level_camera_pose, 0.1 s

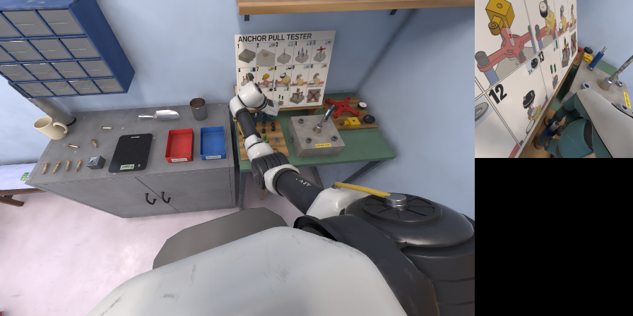R 141 593 605, -5 97 25, 98 0 18, 6, tips 15 32 124, 15 62 125, 6 44 72, -10 40 64, -21 39 57. Base. Camera 1505, 0 86 52, 100 0 0
R535648401495597525598500518006t500500500i500500500m500500500r500500500l500500500 B500500500

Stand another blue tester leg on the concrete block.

R541642401495596526598500519000t501507498i501493498m500500497r500500497l501500497
